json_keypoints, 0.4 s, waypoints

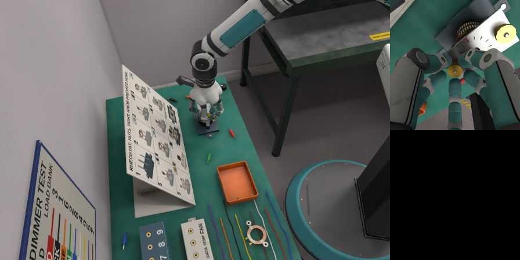R 686 35 95, 0 0 -100, -96 -28 0, 25, tips 0 -20 147, 20 -7 146, 12 17 147, -12 16 146, -19 -6 147. Camera 555 717 884, 16 -60 -78, -98 -17 -7
{"arm": {"points": [686.1, 34.6, 214.5, 707.4, 40.9, 94.5, 664.5, 28.3, 94.5], "thumb": [0.0, -20.5, 146.9], "index": [19.6, -6.8, 146.4], "middle": [11.6, 16.6, 146.9], "ring": [-11.9, 16.4, 146.5], "little": [-19.4, -6.2, 146.5]}}

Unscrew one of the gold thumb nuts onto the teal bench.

{"arm": {"points": [686.6, 35.1, 213.4, 707.6, 40.6, 93.3, 665.1, 29.3, 93.4], "thumb": [0.0, -19.0, 147.0], "index": [18.6, -6.2, 146.3], "middle": [11.1, 15.2, 146.9], "ring": [-11.5, 15.6, 146.5], "little": [-18.8, -6.3, 146.7]}}
